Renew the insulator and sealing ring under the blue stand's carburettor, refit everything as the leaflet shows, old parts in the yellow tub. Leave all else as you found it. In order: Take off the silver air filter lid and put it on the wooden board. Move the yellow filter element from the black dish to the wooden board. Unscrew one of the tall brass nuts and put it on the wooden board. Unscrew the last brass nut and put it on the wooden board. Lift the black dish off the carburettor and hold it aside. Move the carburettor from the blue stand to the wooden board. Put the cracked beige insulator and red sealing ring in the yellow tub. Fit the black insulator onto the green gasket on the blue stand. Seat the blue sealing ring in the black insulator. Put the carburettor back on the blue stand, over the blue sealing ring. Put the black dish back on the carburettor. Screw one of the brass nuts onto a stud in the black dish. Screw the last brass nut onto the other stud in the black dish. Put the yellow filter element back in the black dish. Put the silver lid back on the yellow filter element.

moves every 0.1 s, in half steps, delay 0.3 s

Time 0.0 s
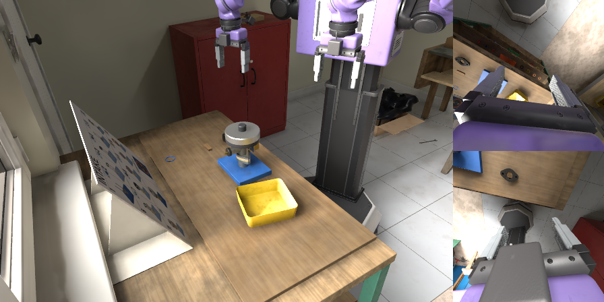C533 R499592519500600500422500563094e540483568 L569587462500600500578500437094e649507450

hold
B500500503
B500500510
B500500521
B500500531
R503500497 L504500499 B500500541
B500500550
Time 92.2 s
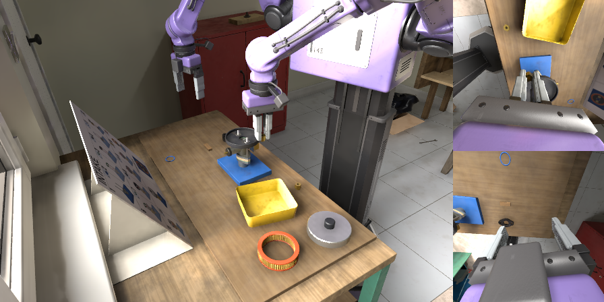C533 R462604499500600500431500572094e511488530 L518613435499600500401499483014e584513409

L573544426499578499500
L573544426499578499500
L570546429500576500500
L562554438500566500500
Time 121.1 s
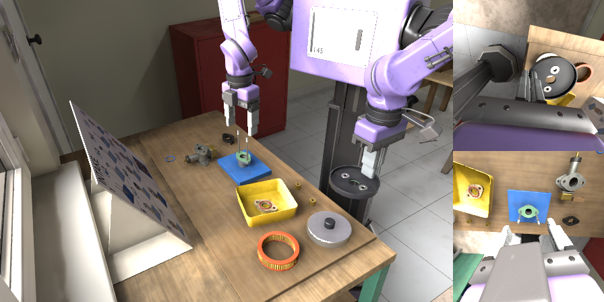C533 R502611450500600499433501574076e498501515 L569609387500600500412500453004e639508395

R469538619503520500500e496494566
R472562605503518500500
R479588581503514500500
R485602558500510500500
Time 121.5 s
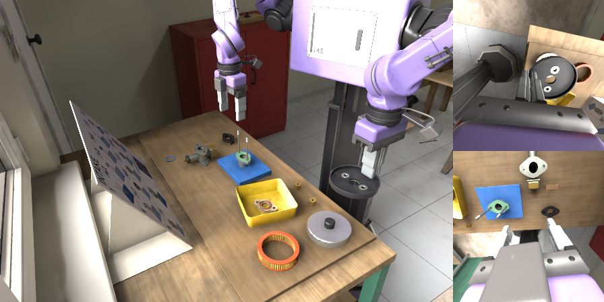C533 R496611473500600499444501583076e498497532 L569608387500600500412500453004e639508395

R492596534e477530432
R496576518e481530436
R499544507e491520458
Re497510477
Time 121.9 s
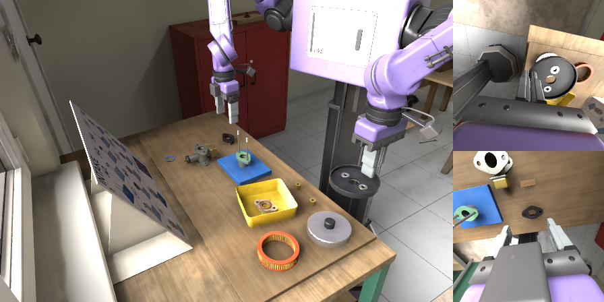C533 R492624488500600500452500588076e495499533 L569608387500600500412500453004e639508395

hold
R500500500
hold
hold
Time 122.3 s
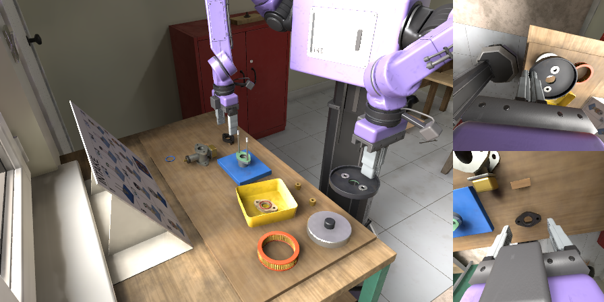C533 R491634490500600500453500588076e493503525 L569609387500600500412500453004e639508395

R500518497500502500500
R500538497
R501554499
R500554500
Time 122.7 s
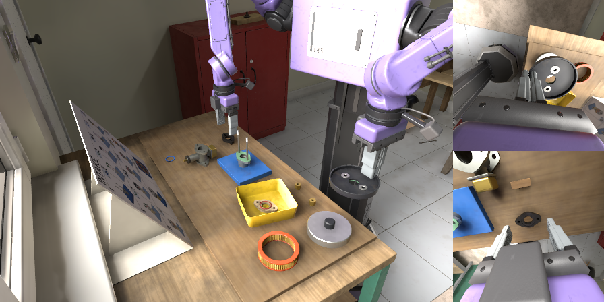C533 R491634490500600500452500588076e493502525 L569608387500600500412500453004e639508395

R500538500
R500520500500500500500
hold
hold
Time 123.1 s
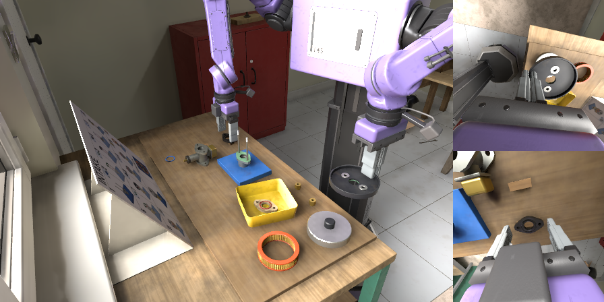C533 R491642490500600500453500588076e492507516 L569608387500600500412500453004e639508395

hold
R500498500500500500460
R500498500500500500460
R500500500500500500460
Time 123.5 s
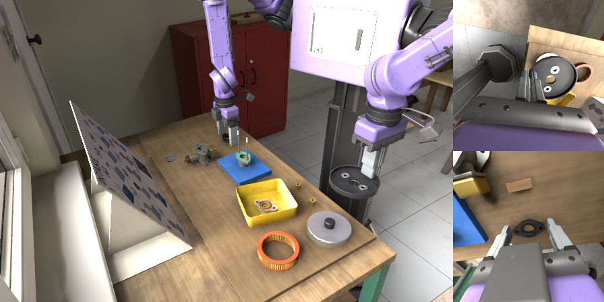C533 R491644490500600500453500588076e492508513 L569608387500600500412500453004e639508395

R500500500500500500490
R500500500500500500490
R500500500500500500490
hold
hold
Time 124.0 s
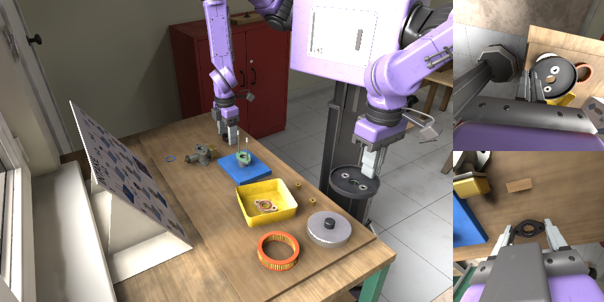C533 R491644490500600500453500588065e492508513 L569608387500600500412500453004e639508395

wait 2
R500482500e497490525
R501460499e499476550
R503428492e503462579
R507408482e512456588
R513398456e516460575
R520402435e520468548
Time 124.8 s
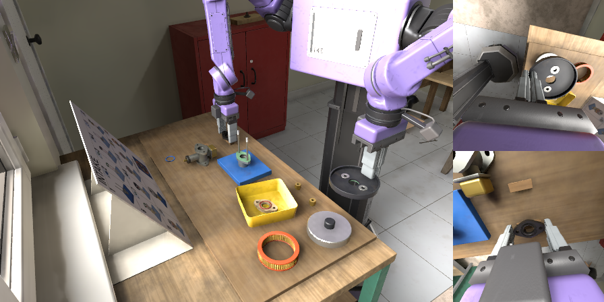C533 R491640489500600500453500588065e492507516 L569609387500600500412500453004e639508395

R524414411e520480511
R528426398e517490483
R531436390e515496462
R532440388e515498453
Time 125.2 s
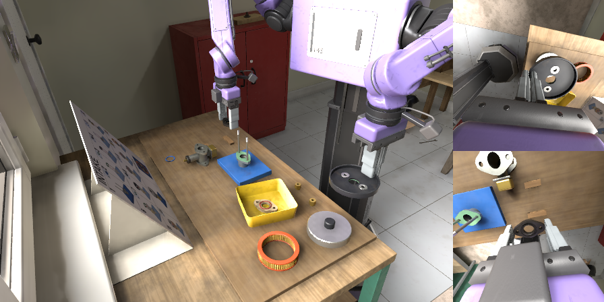C533 R493623482500600500453500588065e495500528 L569608387500600500412500453004e639508395

R531444392e518502450
R529450399e518504450
R524468416e514508452
R518490436e508512455
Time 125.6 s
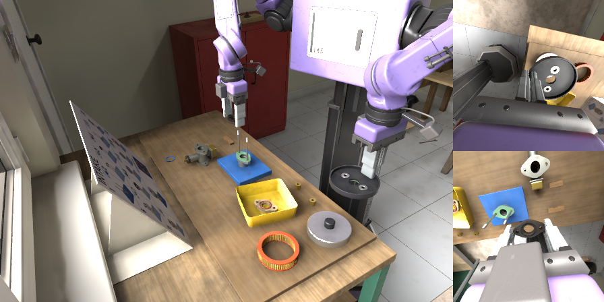C533 R498612463500600500453500588065e498498524 L569608387500600500412500453004e639508395

R510516459e503516460
R506530477e498518467
R501528490e499514479
Re499506490
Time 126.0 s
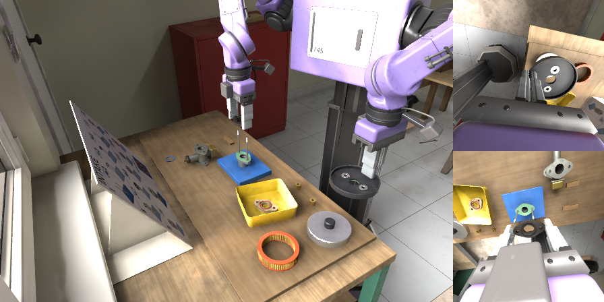C533 R502607449500600501453500588065e501499515 L569608387500600500412500453004e639508395

hold
R501500501
hold
hold
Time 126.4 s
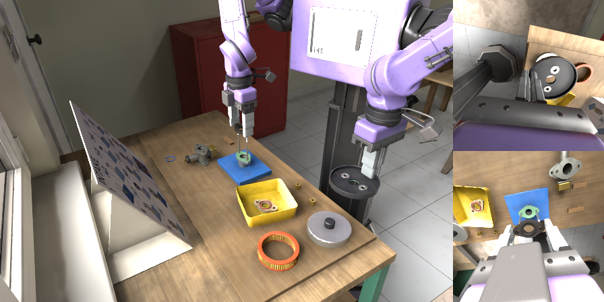C533 R502612447500600500453500588065e501502511 L569608387500600500412500453004e639508395

R500508500
R500516500
R501522501
R499520501
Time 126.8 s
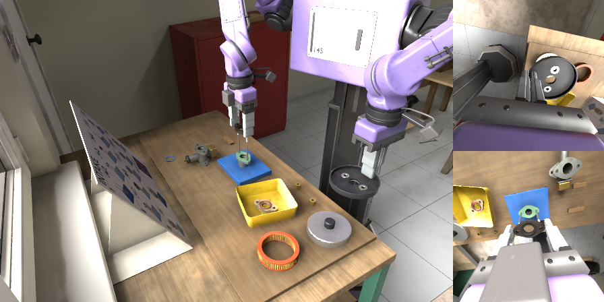C533 R502612447500600500453500588065e501501511 L569608387500600500412500453004e639508395

R500514503
hold
R501502501
hold
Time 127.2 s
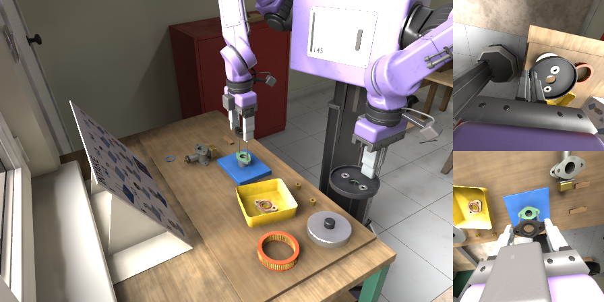C533 R502615447500600500453500588065e500503509 L569608387500600500412500453004e639508395

hold
R500514500
R500530500
R500546500
R499552499e493528473
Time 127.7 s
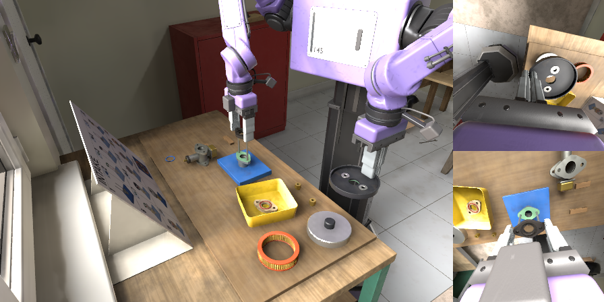C533 R503616448500600500453500588065e500503509 L569608387500600500412500453004e639508395

R500556500e493530470
R499556501e494530472
R499548501e497526475
R500540500e499522479
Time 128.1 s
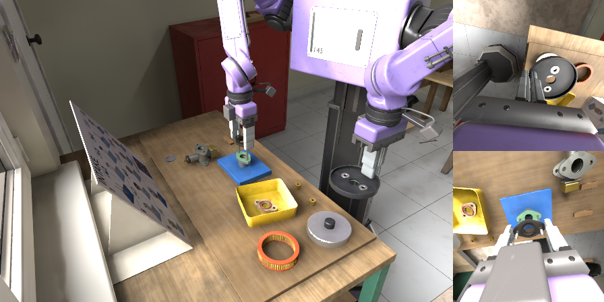C533 R502623447500600500453500588065e500506505 L569609387500600500412500453004e639508395

R501532501e500518483
R500526500
R501516501
R500508500
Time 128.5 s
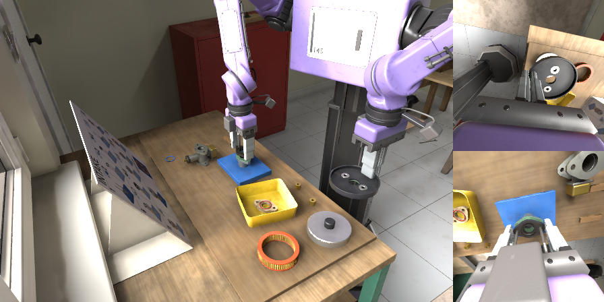C533 R502631447501600500453500588065e499511501 L569608387500600500412500453004e639508395

hold
hold
R500502500500500500514
R499502501500500500508
hold
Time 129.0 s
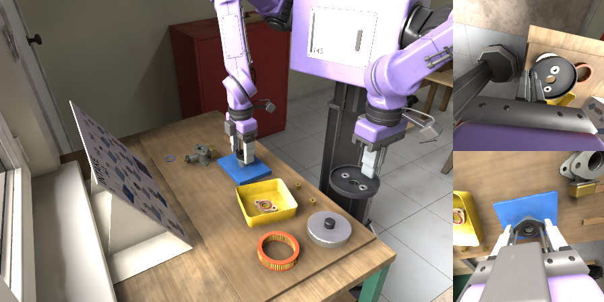C533 R502634447500600500453500588065e499513499 L569608387500600500412500453004e639508395

R500498500
hold
hold
hold
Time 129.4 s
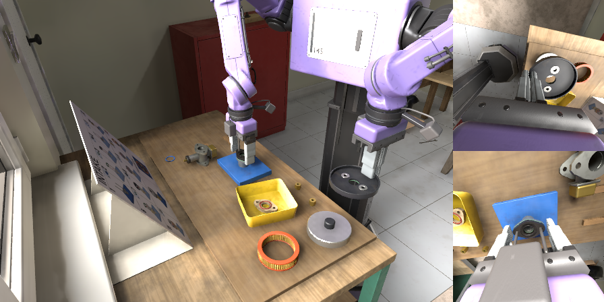C533 R502634448500600500453500588073e499513499 L569609387500600500412500453004e639508395

R500482500
R500462500
R500440500
R501430501
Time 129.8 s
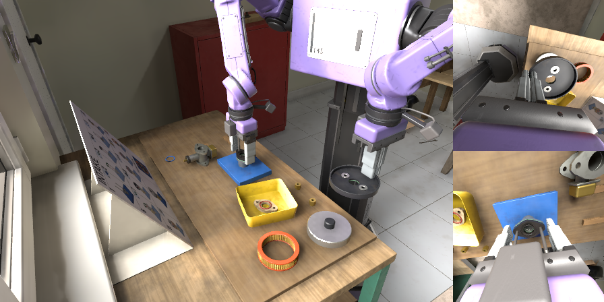C533 R502634448500600500453500588073e499513499 L569608387500600500412500453004e639508395

R500424500e503462542
R500422500e502464544
R499422501e502468544
R494424503500496500500e502472544
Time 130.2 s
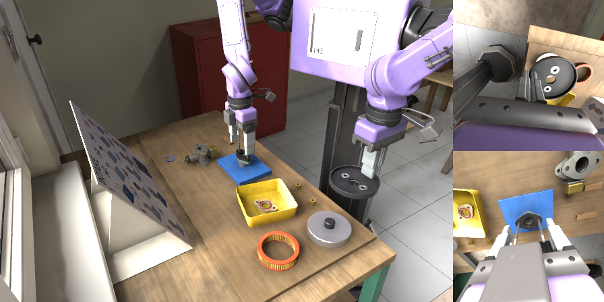C533 R502624447500600500453500588073e500508503 L569608387500600500412500453004e639508395

R484440504500488500500
R470460510500478500467
R451492516503462500500
R431516521501450501500
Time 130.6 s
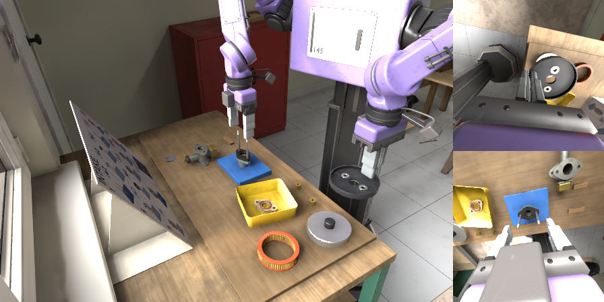C533 R502611448500600499452500588073e500502511 L569609387500600500412500453004e639508395

R417538527500438500500
R408546530500432500500e429560540
R404548531500428500500e431568541
R403548533501426501500e438568543
